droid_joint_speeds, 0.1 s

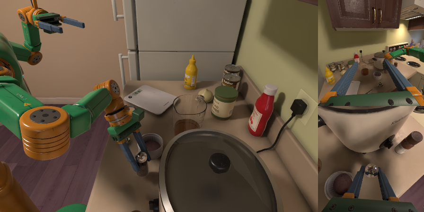R joints 70 79 -84 121 -126 96 121, 317 -387 75, 10 -49 -87, -98 -21 0, 37. L joints 37 40 3 143 -87 64 9, 318 22 371, 39 -92 -7, -92 -39 5, 80. Torso joints 903. Camera 139 -702 544, 49 64 -59, 79 -61 0

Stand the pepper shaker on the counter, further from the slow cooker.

[0.07, -0.17, -0.38, 0.64, 0.15, 0.40, 1.24, 0.99, -0.02, -0.01, -0.01, -0.01, -0.01, 0.00, -0.02, 0.00, 0.003]
